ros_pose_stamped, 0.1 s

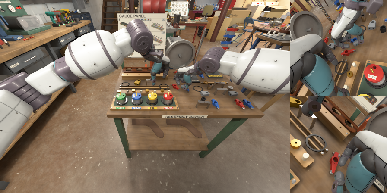R 807 -229 31, 0 1 -100, 94 35 0, 6, tips 24 39 134, 26 77 135, 9 54 93. L 749 -77 127, 0 -1 -100, -71 71 0, 45, tips 21 -13 153, 21 -103 155, 9 -54 93. Base. Head 0 43. Camera 263 0 448, 73 0 -68, 0 -100 0
right_pose: {position: {x: 0.8068, y: -0.2286, z: 0.0307}, orientation: {x: -0.572, y: -0.821, z: -0.003, w: 0.000}}
right_gripper: {position: 0.0059}
right_thumb: {thumb_x: 0.0237, thumb_y: 0.0391, thumb_z: 0.1335}
right_index: {index_x: 0.0263, index_y: 0.0769, index_z: 0.1355}
right_middle: {middle_x: 0.0086, middle_y: 0.0539, middle_z: 0.0927}
left_pose: {position: {x: 0.7491, y: -0.0767, z: 0.1267}, orientation: {x: 0.383, y: -0.924, z: 0.002, w: 0.002}}
left_gripper: {position: 0.0453}
left_thumb: {thumb_x: 0.0215, thumb_y: -0.0129, thumb_z: 0.1532}
left_index: {index_x: 0.0211, index_y: -0.1027, index_z: 0.1546}
left_middle: {middle_x: 0.0087, middle_y: -0.0545, middle_z: 0.0929}
base: {forward: 0.0000, left: 0.0000, turn_left: 0.000}
head: {pan: 0.001, tilt: 0.750}

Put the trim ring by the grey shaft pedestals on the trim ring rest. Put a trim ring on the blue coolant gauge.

right_pose: {position: {x: 0.8026, y: -0.2596, z: 0.0312}, orientation: {x: -0.667, y: -0.745, z: 0.000, w: -0.002}}
right_gripper: {position: 0.0057}
right_thumb: {thumb_x: 0.0238, thumb_y: 0.0400, thumb_z: 0.1335}
right_index: {index_x: 0.0264, index_y: 0.0766, index_z: 0.1354}
right_middle: {middle_x: 0.0086, middle_y: 0.0540, middle_z: 0.0929}
left_pose: {position: {x: 0.7917, y: -0.1038, z: 0.1241}, orientation: {x: 0.384, y: -0.923, z: 0.004, w: -0.001}}
left_gripper: {position: 0.0455}
left_thumb: {thumb_x: 0.0215, thumb_y: -0.0127, thumb_z: 0.1532}
left_index: {index_x: 0.0211, index_y: -0.1021, index_z: 0.1546}
left_middle: {middle_x: 0.0087, middle_y: -0.0544, middle_z: 0.0926}
base: {forward: 0.0001, left: -0.0001, turn_left: 0.000}
